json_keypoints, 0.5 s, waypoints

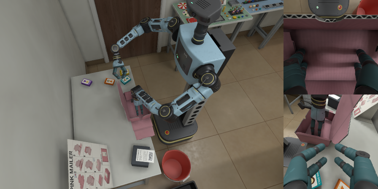R 497 -186 955, 3 78 -62, 97 13 21, 21, tips 19 -20 130, 19 17 129, -19 16 129, -19 -17 129. L 418 24 815, 0 0 -100, 0 100 0, 112, tips 18 66 131, 19 -66 131, -19 -66 131, -19 67 131. Base. Camera 542 646 2016, -13 -51 -85, -97 26 -1
{"right": {"points": [493.8, -279.6, 1029.0, 477.7, -188.1, 950.3, 517.0, -183.0, 958.7], "thumb": [18.5, -19.9, 129.9], "index": [18.6, 16.9, 128.8], "middle": [-18.6, 16.4, 129.2], "ring": [-18.6, -16.8, 128.9]}, "left": {"points": [418.3, 24.3, 934.7, 418.6, 90.1, 814.7, 418.1, -41.6, 814.8], "thumb": [18.1, 65.9, 130.8], "index": [18.6, -65.6, 131.0], "middle": [-18.6, -66.4, 130.9], "ring": [-18.6, 67.0, 131.0]}, "base": [0.0, 0.0, 0.000]}

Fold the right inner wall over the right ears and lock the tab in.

{"right": {"points": [470.9, -265.3, 1040.8, 439.9, -197.8, 942.8, 484.6, -173.3, 960.3], "thumb": [18.5, -25.3, 131.5], "index": [18.6, 25.3, 130.9], "middle": [-18.6, 25.9, 131.3], "ring": [-18.6, -25.2, 131.0]}, "left": {"points": [418.8, 24.7, 930.4, 418.7, 90.1, 810.2, 418.3, -41.3, 810.6], "thumb": [19.1, 65.9, 130.9], "index": [18.6, -65.9, 131.0], "middle": [-18.6, -65.6, 130.3], "ring": [-18.6, 65.2, 131.6]}, "base": [-0.1, 0.0, 0.000]}
